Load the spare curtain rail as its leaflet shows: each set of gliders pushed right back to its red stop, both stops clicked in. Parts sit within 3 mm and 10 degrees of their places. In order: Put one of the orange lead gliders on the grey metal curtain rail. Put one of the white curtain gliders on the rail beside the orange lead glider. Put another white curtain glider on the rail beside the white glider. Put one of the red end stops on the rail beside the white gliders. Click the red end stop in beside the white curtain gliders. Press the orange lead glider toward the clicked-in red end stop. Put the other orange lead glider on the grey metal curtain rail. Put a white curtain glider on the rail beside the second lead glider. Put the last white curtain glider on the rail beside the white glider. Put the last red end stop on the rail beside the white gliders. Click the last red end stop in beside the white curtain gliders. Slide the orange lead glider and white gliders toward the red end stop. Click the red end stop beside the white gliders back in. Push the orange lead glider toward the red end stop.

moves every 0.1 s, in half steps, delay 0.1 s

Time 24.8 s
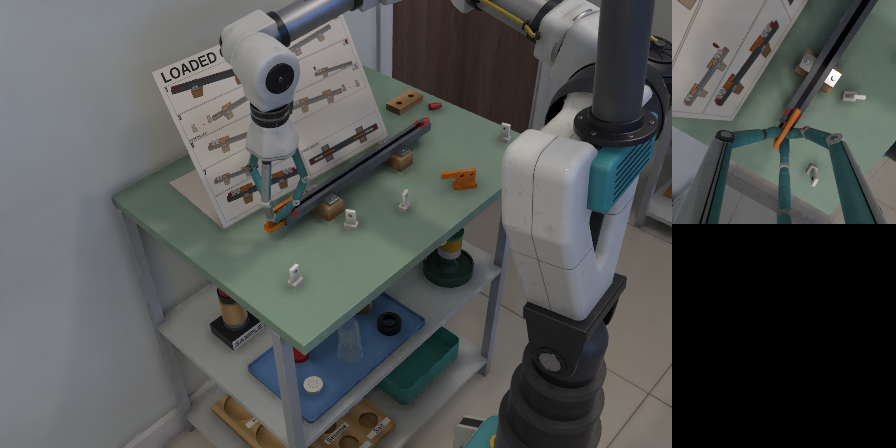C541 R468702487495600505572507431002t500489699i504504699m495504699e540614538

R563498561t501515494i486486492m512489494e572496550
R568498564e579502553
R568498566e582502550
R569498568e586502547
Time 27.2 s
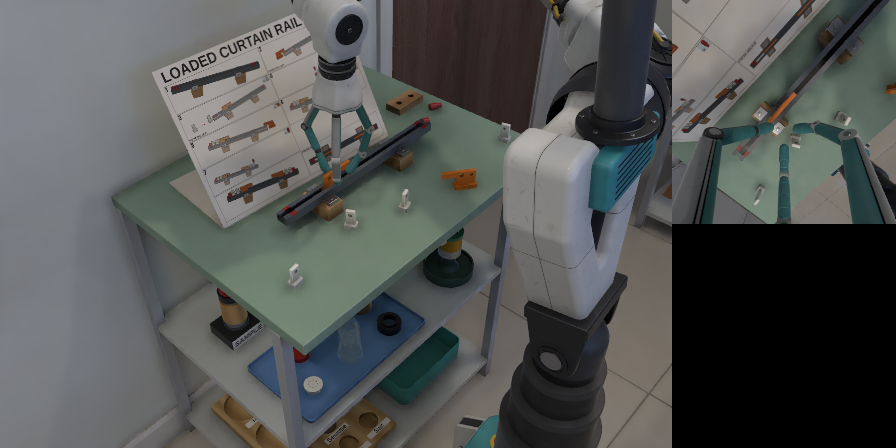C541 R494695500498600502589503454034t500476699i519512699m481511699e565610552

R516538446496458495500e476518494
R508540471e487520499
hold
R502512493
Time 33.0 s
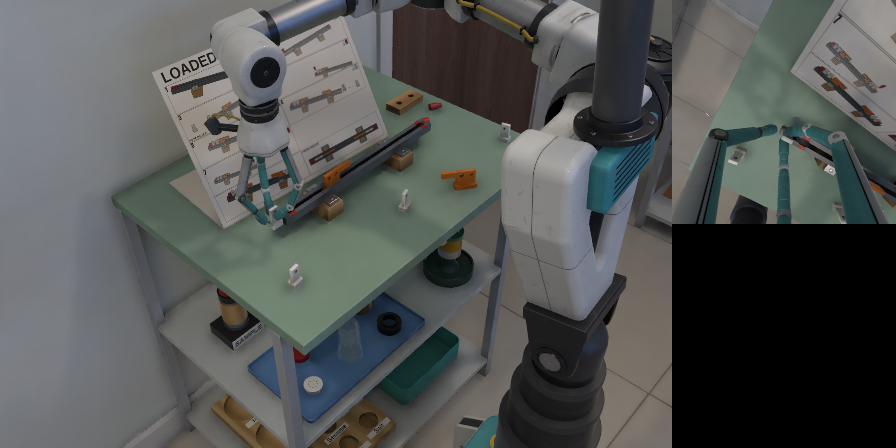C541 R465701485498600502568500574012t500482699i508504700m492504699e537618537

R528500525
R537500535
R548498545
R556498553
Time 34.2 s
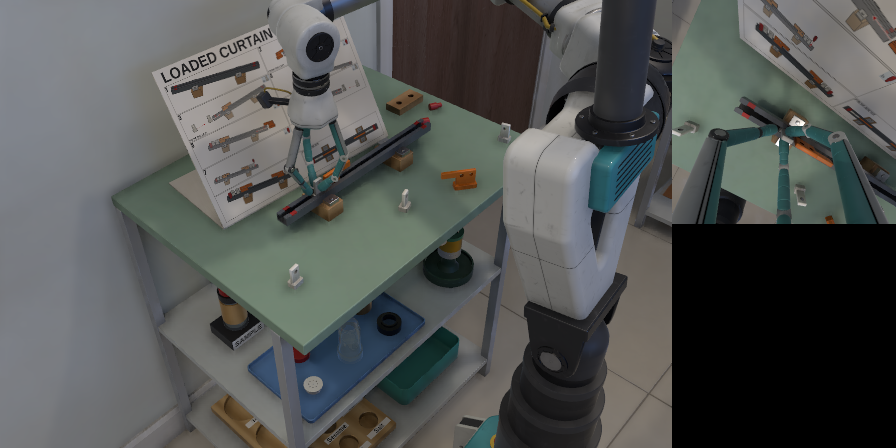C541 R483701504498600502567500574012t500482699i508504700m492504699e558618550

hold
hold
Ri499500500m500500501
R499496496i499500500m500500501
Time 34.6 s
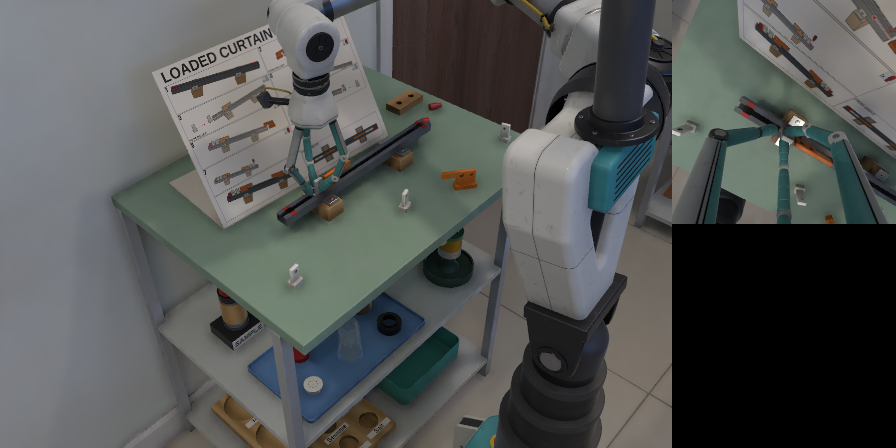C541 R483701504498600502567500574012t500482699i509504700m492504699e558617550

R499494496t500499500i501501500m499500500
R499488496t500498500i501501500m499501499
R501468496t500497500i502501500
R499450488t500496500i502501500m498502500
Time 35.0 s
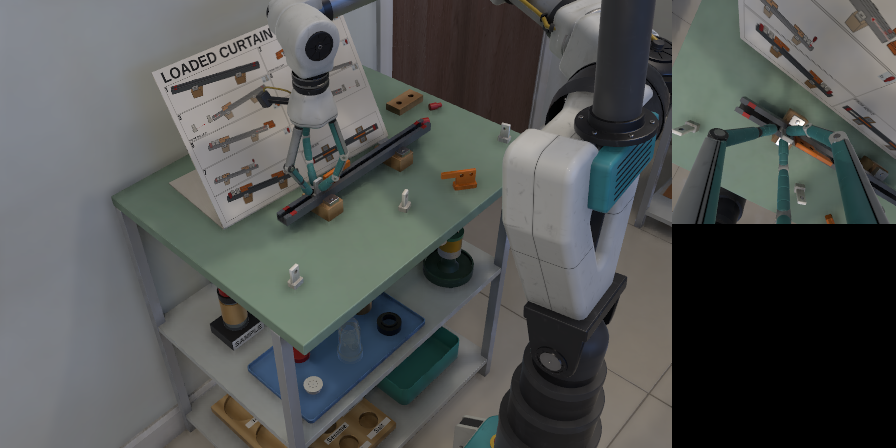C541 R483700503498600502567500574016t500480699i510505700m490505699e558617550

R490452451500498500500t500492500i510506500m490506500
R481466410499496498500t500495500m490506500
R473484375499494498500t500499500
R470494357499492498500t500503500
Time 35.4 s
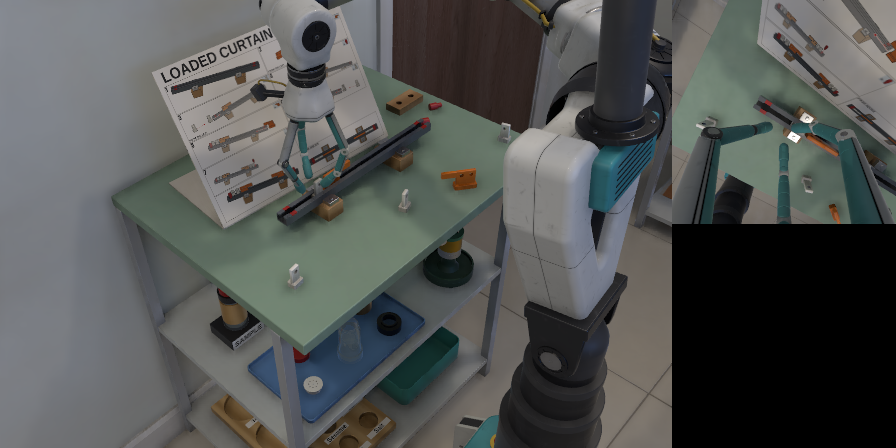C541 R481694493498600502566499575035t500474699i520511700m481511699e551614546

R470496348498492499500i501501499e404494431
R470500348498492499500e407496426
R471510359498494499500e412502425
R475524374498494499500e422512428
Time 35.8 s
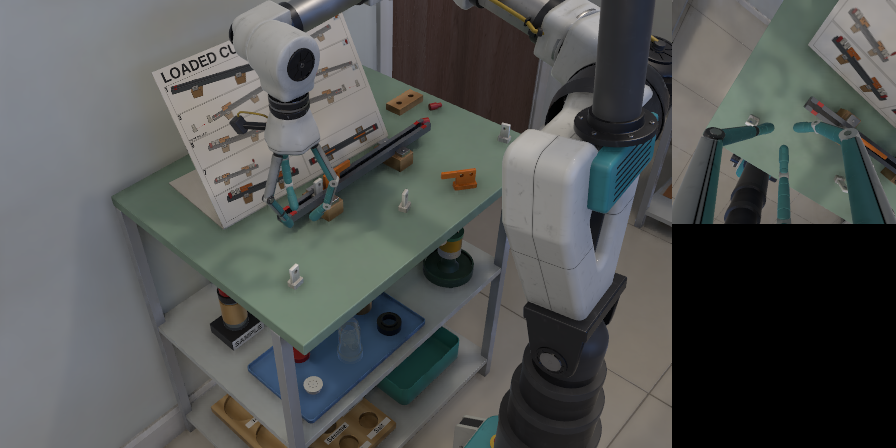C541 R476694469499600501563499578034t500476699i520511699m480511700e535612534

R482540407
R490546443
R496536472498498501500
R499520488
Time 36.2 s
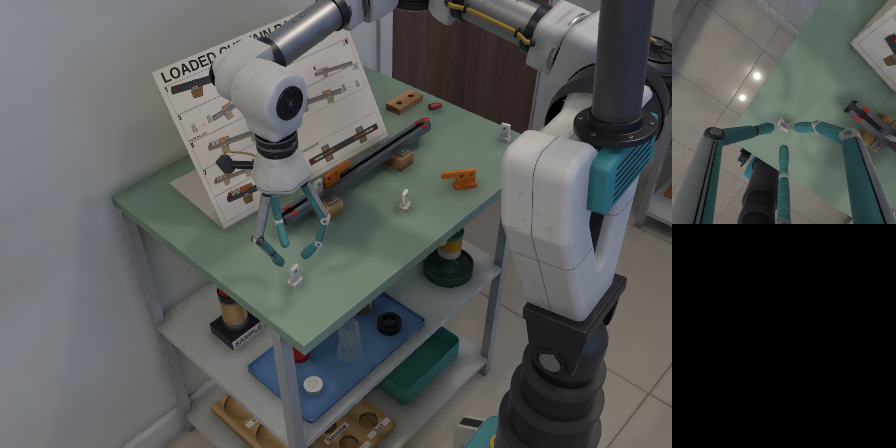C541 R473701457500600501561499579034t500476699i520511699m480511700e527616526

hold
hold
hold
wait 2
R499516498t500505500i496498500m504498500
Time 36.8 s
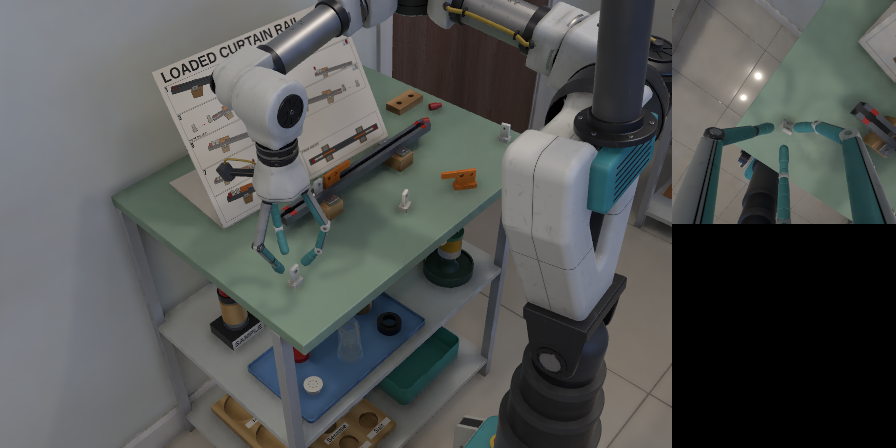C541 R473702457500600500561500579034t500476699i520511699m480511700e527617526

R500536500
R500550500
R500548500t500503499i496498499m504497499
R499532498t500508498i491495497m510494497
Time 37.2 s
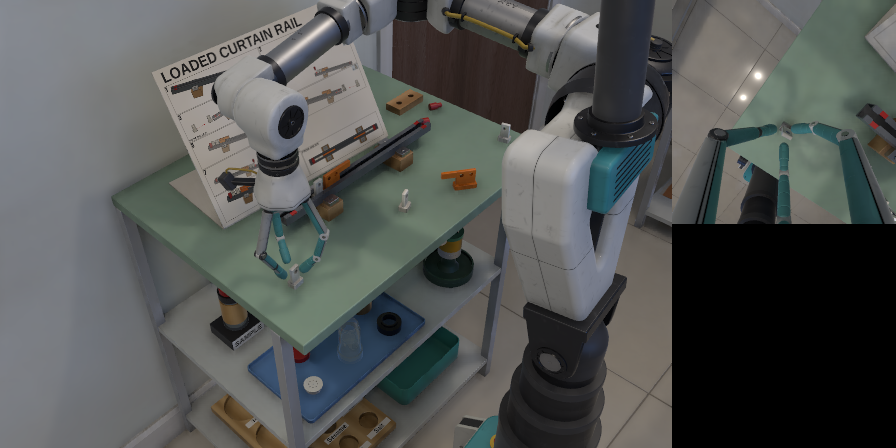C541 R473708457500600500561500579024t500482699i516509699m484509699e526620526

Rt500500501i500500501m500500501
Rt500498501m497502501
hold
R501500498
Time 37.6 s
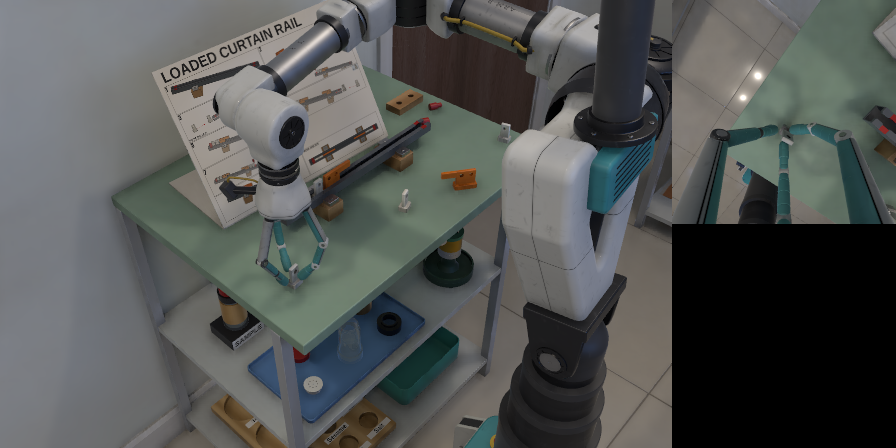C541 R473710457500600500561500579023t500482700i516509700m485509700e526621526

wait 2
Ri495498500m504498501
hold
Ri495497500m504498500
Ri495497500m506497499
